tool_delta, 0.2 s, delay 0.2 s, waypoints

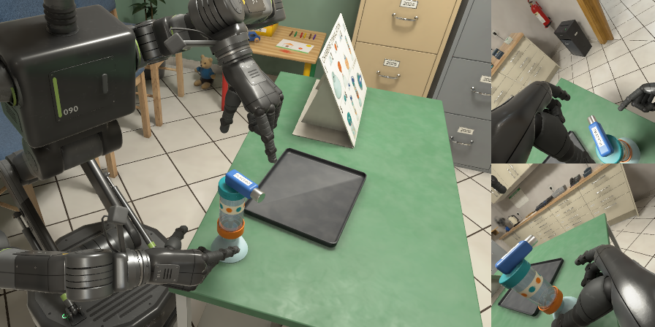R -32 602 544, 40 34 85, 91 0 -42, 66, tips 15 -8 124, 15 102 125, 6 43 74, -10 40 65, -21 39 59. L 30 418 610, 0 100 0, -71 0 71, 72, tips 15 12 123, 15 -105 124, 6 -43 74, -10 -39 65, -22 -39 59. Base. Camera 729, 4 61 79, 100 -6 0

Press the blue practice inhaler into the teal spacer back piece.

R502501488500498501499t500500500i500500500m500500500r500500501l500500501 L500500500500500500501t500500500i500500501m500500500r500499501l501500500 B500500500
